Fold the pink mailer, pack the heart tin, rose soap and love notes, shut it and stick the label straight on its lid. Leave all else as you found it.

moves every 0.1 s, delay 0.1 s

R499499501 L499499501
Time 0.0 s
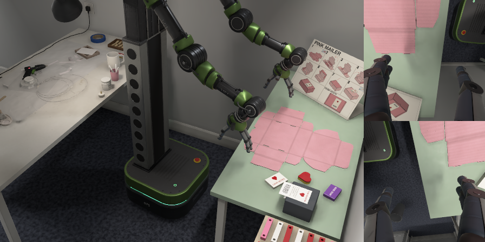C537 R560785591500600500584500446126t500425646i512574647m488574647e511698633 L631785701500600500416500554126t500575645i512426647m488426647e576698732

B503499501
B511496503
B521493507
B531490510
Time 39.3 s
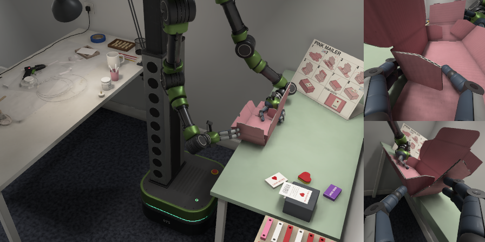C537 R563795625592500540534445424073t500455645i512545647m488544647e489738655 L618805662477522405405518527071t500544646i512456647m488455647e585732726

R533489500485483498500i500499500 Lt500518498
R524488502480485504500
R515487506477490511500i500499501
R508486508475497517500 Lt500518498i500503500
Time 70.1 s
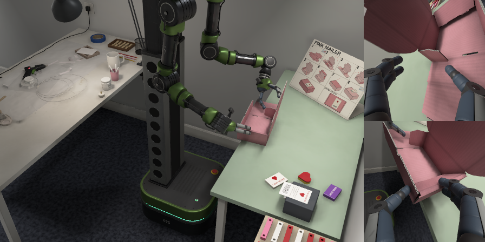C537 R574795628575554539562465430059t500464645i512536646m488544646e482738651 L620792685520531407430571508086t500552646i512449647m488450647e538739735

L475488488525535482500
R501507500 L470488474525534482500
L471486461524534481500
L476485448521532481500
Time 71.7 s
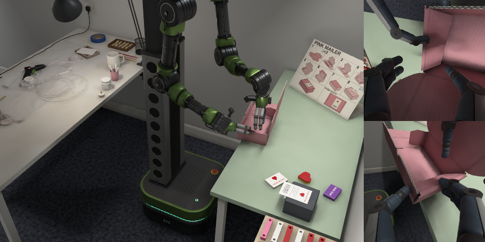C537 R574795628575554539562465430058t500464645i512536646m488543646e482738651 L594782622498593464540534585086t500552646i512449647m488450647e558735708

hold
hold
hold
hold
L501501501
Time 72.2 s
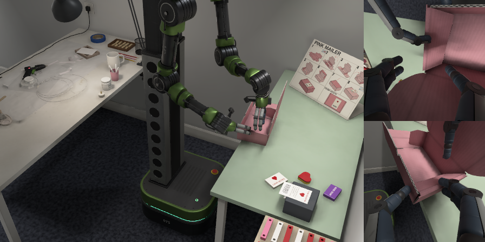C537 R574795628575554539562465430058t500464645i512536646m488543646e482738651 L594782621498593464540533585086t500552646i512449647m488450647e558735707

hold
hold
hold
L503504499501498501500t500497500i500504500m500504500
L504508499502497502500t500489500i500511500m500512500
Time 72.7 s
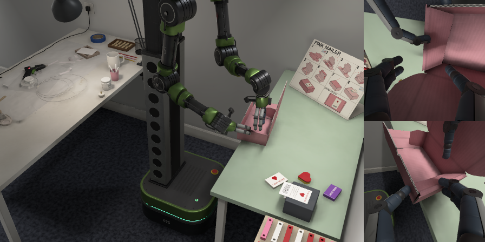C537 R574795628575554539562465430058t500464645i512536646m488543646e482738651 L594782622498593464540533585086t500552646i512449647m488450647e558735707

L504511498502497501500t500489500i500511500
L503512499502499500500t500489500i500512500m500512500
L501512499502500499500t500488500i500512500m500512500
L500513500503500499500t500488500i500512500m500512500
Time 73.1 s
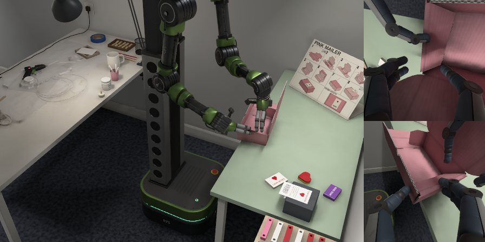C537 R574795628575554539562465430058t500464645i512536646m488543646e482738651 L595785621498594466537532587063t500541646i512460647m488461647e559734705

L500513499503500499500t500488500i500512500m500512500
L500513499503500499500t500496499i500503499m500503499
L500512499503500499500t500485495i500511497m500511497
L500512499503500499500t500497499i500502499m500502499
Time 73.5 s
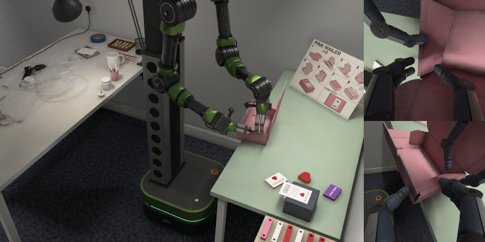C537 R574795628575554539562465430058t500464645i512536646m488543646e482738651 L595789621499595469538528588037t500528646i512473647m488474647e559734704

L500512499503500499500t500488497i500510498m500510498
L500513500503500499500t500481492i500517495m500516495
L500514501503500499500t500479491i500518494m500518494
L501514503503500499500t500511504i500497502m500497502
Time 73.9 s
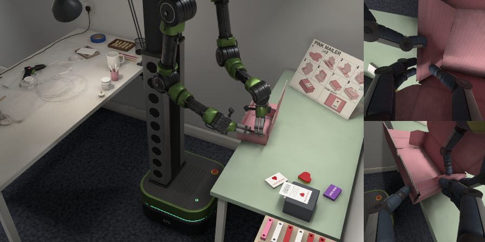C537 R574795628575554539562465430058t500464645i512536646m488543646e482738651 L594793620501596472539525589016t500513641i512480645m488480645e559733701

L501513504t500520508i500493503m500494503
L501513503502500499500t500522508i500493503m500494503
L501509500t500507503i500496502m500497502
L500508499t500499500i500500501m500499500
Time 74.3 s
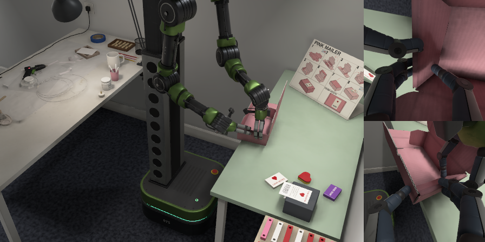C537 R574795628574554539562465430058t500464645i512536646m488543647e482738650 L595797621502597475539522589032t500525646i512477647m488477647e559733701

L499507499501500500500i500501499m500501499
L499506499t500497499i500502499m500502499
L500504499t500498499
Lt500498499
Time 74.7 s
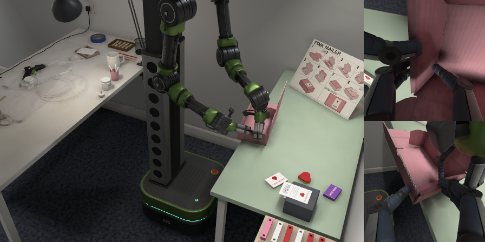C537 R574795628574554539562465430058t500464645i512536646m488543647e482738650 L594800621502597476539521590031t500525646i512476647m488476647e560732699

hold
hold
L500501499501500499500t500501500i500505500m500505500
R501505500 L499501498m500506500
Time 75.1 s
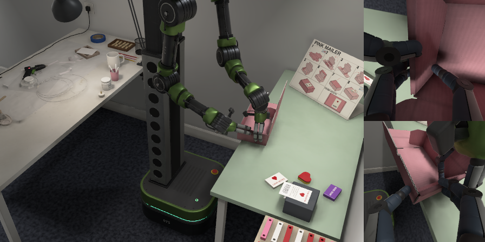C537 R574795628574554539562465430058t500464645i512536646m488543647e482738650 L595800621502597476539521590029t500523645i512477647m488477647e560732699

R500503500 L499501497502500499500i500505500m500506500
R500502500 L498501497i500505500m500506500
L499501497502500499500i500505500m500500499
L498500497502500499500i500505500
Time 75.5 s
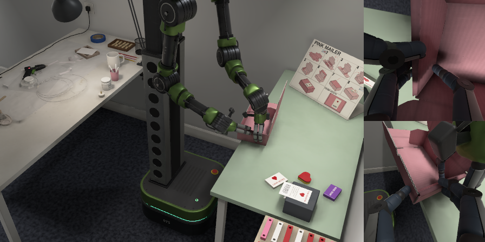C537 R574795628574555539563466430058t500464645i512535646m488543647e482738650 L594801620503598478539519590024t500524645i512483647m488483647e560731698

L499500497503500499500i500506500m500498500
L498499498t500501500i500506499
L499500498502500499500i500506499
L499499499502500499500t500488496i500508496m500509497
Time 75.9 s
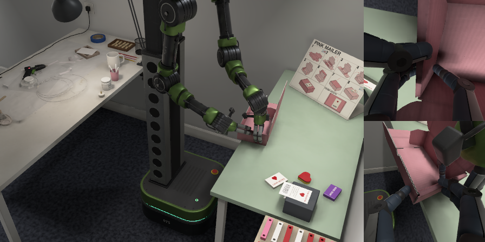C537 R574795628574555539563466430058t500464645i512535646m488543647e482738650 L594801619504598481539516591024t500526645i512488647m488481647e560730695

L499500499t500475491i500516493m500518493
R500503501 L499499499t500467484i500522488m500523489
L499499499t500471486i500523488m500518492
Lt500473487i500525487m500518492
